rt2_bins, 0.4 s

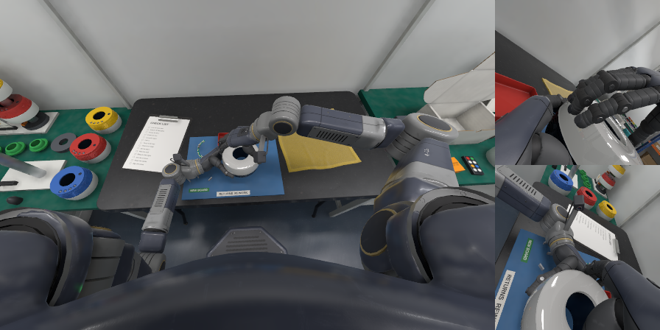R 394 9 878, -2 0 -100, 36 93 0, 96, tips 16 -23 118, 22 113 120, 4 114 121, -12 112 118, -28 107 101. L 401 18 839, -33 -94 0, -94 33 -2, 96, tips 15 18 120, 20 -117 117, 4 -114 121, -13 -109 120, -28 -106 101. Base. Head -3 62. Camera 98 -3 1370, 47 -2 -88, -5 -100 0

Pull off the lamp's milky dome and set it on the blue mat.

0 128 128 128 128 128 128 0 127 127 128 128 128 128 128 128 128 128 128 128 128 128 128 127 125 128 128 128 128 0 127 128 128 128 128 128 128 128 128 128 128 128 128 128 128 128 128 128 128 128
